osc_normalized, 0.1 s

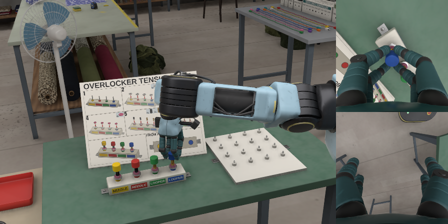R 361 -307 279, 0 0 -100, 0 100 0, 112, tips 19 -66 131, 19 66 131, -19 66 131, -19 -66 131. L 330 545 93, 0 0 -100, -96 28 0, 4, tips 19 10 131, 19 -10 131, -19 -10 131, -19 10 131. Base. Camera -801 492 770, 90 5 -42, 3 -100 -5

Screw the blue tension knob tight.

[0.000, 0.000, 0.000, 0.000, 0.000, 0.000, -1.00, 0.000, 0.000, 0.000, 0.000, 0.000, 0.000, 0.000, 0.000, 0.000, 0.000, 0.000, 0.000, 0.000, 0.000, 0.000, 0.000, 0.000, 0.000, 1.00, 0.000, 0.000, 0.000, 0.000, 0.008, 0.000, 0.000, 0.008, 0.000, 0.000, -0.008, 0.000, 0.000, 0.000, 0.000]
